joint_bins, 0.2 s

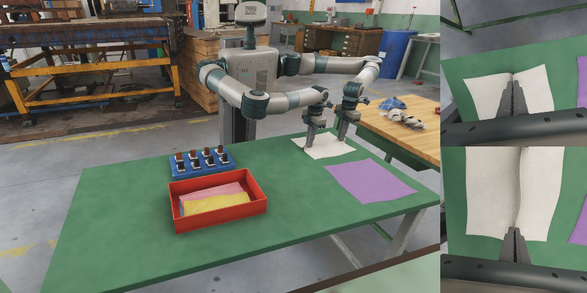R joints 85 -8 -94 98 -95 88 18, 427 186 29, 0 0 -100, 100 -3 0, 2. L joints 86 74 -95 132 83 -84 -33, 424 375 30, 0 0 -100, 100 -3 0, 2. Torso joints 629. Base. Camera 1323 -516 653, -83 22 -51, 28 96 -3

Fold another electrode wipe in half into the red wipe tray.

134 128 134 128 134 132 128 3 135 128 134 128 138 120 127 5 128 128 128 128
